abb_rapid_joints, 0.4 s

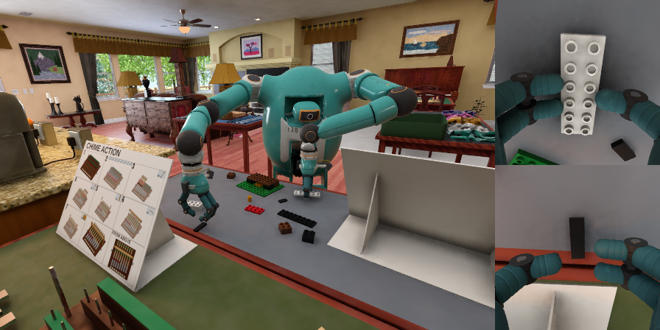R joints 75 43 -60 43 79 -83 -58, 610 -330 38, 0 0 -100, 33 94 0, 26, tips 0 -22 130, 12 21 131, -12 21 131. L joints 87 32 -91 104 -101 71 86, 361 9 9, -1 -1 -100, 99 -11 -1, 25, tips 0 23 129, 12 -19 130, -12 -19 130. Torso joints 480. Base. Camera 1239 -64 436, -93 -16 -33, -16 99 -4
T_ROB_R: MoveAbsJ [75.0,43.0,-60.0,42.6,78.7,-82.8,-57.8], vmax, fine, tool0;
T_ROB_R: g_MoveTo 26.1;
T_ROB_R: Set_thumb [0.0,-21.8,129.6];
T_ROB_R: Set_index [11.5,21.4,130.6];
T_ROB_R: Set_middle [-11.5,21.4,130.9];
T_ROB_L: MoveAbsJ [87.5,31.8,-91.4,103.9,-101.1,71.2,85.9], vmax, fine, tool0;
T_ROB_L: g_MoveTo 25.2;
T_ROB_L: Set_thumb [0.0,23.2,129.1];
T_ROB_L: Set_index [11.5,-19.1,130.3];
T_ROB_L: Set_middle [-11.5,-19.1,130.2];
Set_torso [480.2];
Set_base [0.0,0.0,0.0];

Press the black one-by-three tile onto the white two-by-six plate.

T_ROB_R: MoveAbsJ [74.8,42.6,-60.0,42.0,78.6,-82.5,-57.6], vmax, fine, tool0;
T_ROB_R: g_MoveTo 25.7;
T_ROB_R: Set_thumb [0.0,-21.9,129.6];
T_ROB_R: Set_index [11.5,21.5,130.6];
T_ROB_R: Set_middle [-11.5,21.5,130.8];
T_ROB_L: g_MoveTo 10.4;
T_ROB_L: Set_thumb [0.0,13.3,124.2];
T_ROB_L: Set_index [11.5,-12.1,126.4];
T_ROB_L: Set_middle [-11.5,-11.0,126.7];
Set_base [0.0,0.1,0.0];
